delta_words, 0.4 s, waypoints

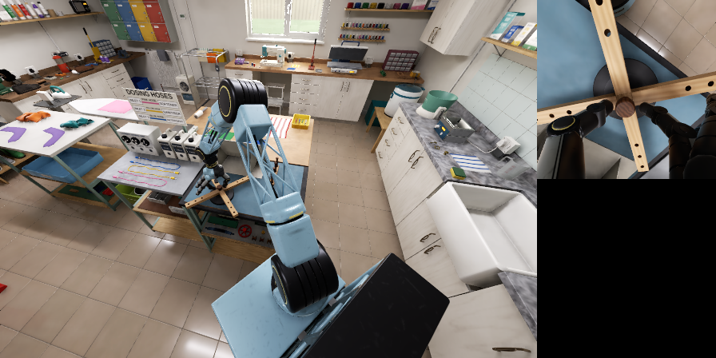R -308 843 726, 1 100 0, -95 1 -30, 43, tips 0 -35 176, 30 125 157, 0 32 178, -30 124 157. Base. Camera 947, 0 73 68, 100 0 0

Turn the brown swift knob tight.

R right 1 near 1 ccw 47 close 1t500500500i500501499m500500500r500500500
